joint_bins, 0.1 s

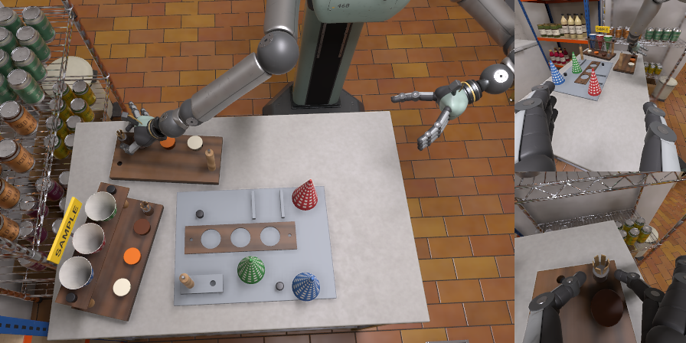R joints 105 2 128 92 -1 16 -8, 431 -730 67, -19 -74 -65, -98 20 6, 41, tips 0 -30 145, 23 103 129, 0 29 146, -23 102 129. L joints 37 51 -16 124 -62 11 158, 513 82 259, 29 -90 -34, -96 -27 -9, 126, tips 0 76 145, 23 -74 147, 0 -74 147, -23 -74 147. Torso joints 709. Base. Camera 1062 -355 1255, -39 2 -92, 4 100 1

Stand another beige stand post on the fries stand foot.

135 121 125 136 131 127 124 84 128 128 128 128 128 128 128 128 128 128 128 128 128 128 128 128 128 128 128 255 128 128 128 128 128 128 128 128 128 128 128 128 128 128 128 128
